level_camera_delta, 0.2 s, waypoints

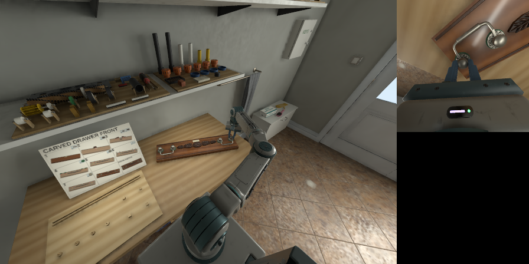R 255 702 737, 0 100 0, -95 0 30, 24. Base. Camera 762, 0 67 75, 100 0 0

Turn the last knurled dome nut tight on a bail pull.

R500500500500555500486 B500500500
